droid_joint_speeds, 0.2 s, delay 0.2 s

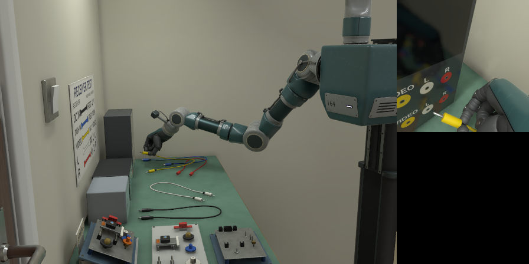R joints 18 34 33 70 11 -61 46, 525 -644 53, 41 11 -90, 25 -97 -1, 0, tips 17 37 106, 19 52 108, 7 45 63, -10 42 57, -22 41 51. Torso joints 727. Base. Camera 874 922 495, -34 -92 -21, -94 35 -1

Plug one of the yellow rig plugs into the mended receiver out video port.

[-0.10, -0.35, -0.09, 0.84, -0.55, -0.64, 0.54, 1.00, 0.002, 0.023, -0.018, 0.006, -0.021, -0.019, 0.000, 0.000, 0.000, 0.000, 0.000, 0.000, 0.000, 0.000, 0.000, 0.000, 0.000, 0.000, 0.00]
